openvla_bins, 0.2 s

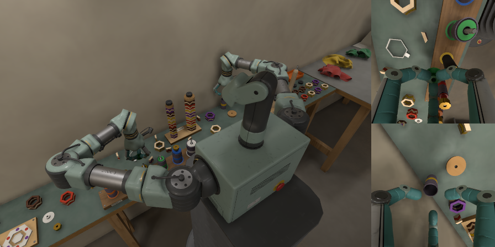R 249 -182 1334, 6 70 71, -49 64 -59, 47, tips 0 -31 132, 27 15 132, -27 16 133. L -221 157 1006, 7 72 69, 94 18 -28, 12, tips 0 15 132, 11 -6 132, -13 -7 131. Base. Camera 924, -7 -72 -69

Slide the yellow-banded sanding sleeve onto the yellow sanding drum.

128 128 128 128 128 128 84 128 128 128 128 128 128 128 128 128 159 115 118 128 128 128 0 128 128 128 128 128 128 128 128 128 128 128 128
